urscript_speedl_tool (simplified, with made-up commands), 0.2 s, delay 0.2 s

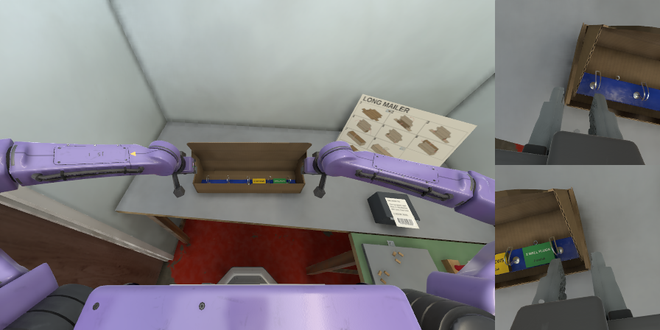R 234 517 365, 0 89 45, 100 2 -5, 30. L -223 517 368, 0 89 46, 100 -3 5, 30. Base. Head 0 53. Camera 686, 0 80 60, 100 0 0

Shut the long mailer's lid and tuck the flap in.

right: speedl(in_tool([0.062, -0.007, -0.218, 0.11, 0.04, -0.54]), a=5)
right: rq_move(133)
left: speedl(in_tool([0.029, -0.104, -0.075, -0.33, -0.07, 0.78]), a=5)
left: rq_move(174)
set_base([0.000, 0.000, 0.00])
set_head([0.00, 0.00])
